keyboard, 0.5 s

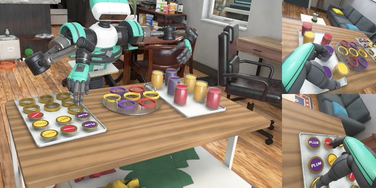R -211 478 1116, 0 100 -1, -10 -1 -99, 96, tips 15 -12 123, 23 106 124, 6 106 125, -10 40 66, -21 39 60. L 209 403 1599, -77 55 -34, -44 -6 90, 82, tips 15 2 124, 21 -96 125, 4 -95 125, -12 -96 122, -28 -97 106. Base. Camera 580, 2 37 93, 100 -6 0

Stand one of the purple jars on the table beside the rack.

L> d10 f8 s4 k5 j8 x1
